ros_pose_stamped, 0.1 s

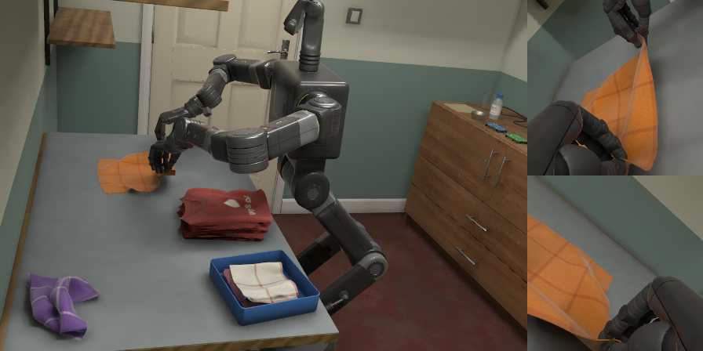R 417 -212 72, 23 1 -97, 97 5 23, 0, tips 15 41 125, 22 50 126, 5 50 125, -13 47 122, -28 49 109. L 425 24 71, 7 -13 -99, -45 88 -15, 0, tips 14 -48 123, 20 -58 124, 4 -57 126, -13 -52 122, -28 -54 109. Base. Camera 586 1617 784, -26 -88 -40, -96 23 13
right_pose: {position: {x: 0.4175, y: -0.2124, z: 0.0719}, orientation: {x: 0.683, y: 0.721, z: 0.086, w: 0.081}}
right_gripper: {position: 0.0000}
right_thumb: {thumb_x: 0.0152, thumb_y: 0.0410, thumb_z: 0.1251}
right_index: {index_x: 0.0225, index_y: 0.0505, index_z: 0.1258}
right_middle: {middle_x: 0.0046, middle_y: 0.0504, middle_z: 0.1253}
right_ring: {ring_x: -0.0125, ring_y: 0.0471, ring_z: 0.1218}
right_little: {little_x: -0.0279, little_y: 0.0486, little_z: 0.1094}
left_pose: {position: {x: 0.4253, y: 0.0240, z: 0.0709}, orientation: {x: -0.231, y: 0.970, z: -0.071, w: 0.017}}
left_gripper: {position: 0.0000}
left_thumb: {thumb_x: 0.0140, thumb_y: -0.0484, thumb_z: 0.1234}
left_index: {index_x: 0.0205, index_y: -0.0580, index_z: 0.1243}
left_middle: {middle_x: 0.0038, middle_y: -0.0573, middle_z: 0.1261}
left_ring: {ring_x: -0.0128, ring_y: -0.0525, ring_z: 0.1219}
left_little: {little_x: -0.0279, little_y: -0.0544, little_z: 0.1094}
base: {forward: 0.0000, left: 0.0000, turn_left: 0.000}

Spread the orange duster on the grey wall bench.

right_pose: {position: {x: 0.4034, y: -0.2128, z: 0.0566}, orientation: {x: 0.684, y: 0.720, z: 0.082, w: 0.079}}
right_thumb: {thumb_x: 0.0176, thumb_y: 0.0641, thumb_z: 0.1156}
right_index: {index_x: 0.0195, index_y: 0.0365, index_z: 0.1198}
right_middle: {middle_x: 0.0049, middle_y: 0.0445, middle_z: 0.1225}
right_little: {little_x: -0.0277, little_y: 0.0494, little_z: 0.1094}
left_pose: {position: {x: 0.4113, y: 0.0244, z: 0.0569}, orientation: {x: -0.222, y: 0.973, z: -0.064, w: 0.015}}
left_thumb: {thumb_x: 0.0170, thumb_y: -0.0639, thumb_z: 0.1166}
left_index: {index_x: 0.0201, index_y: -0.0510, index_z: 0.1218}
left_middle: {middle_x: 0.0045, middle_y: -0.0507, middle_z: 0.1228}
left_ring: {ring_x: -0.0128, ring_y: -0.0532, ring_z: 0.1219}
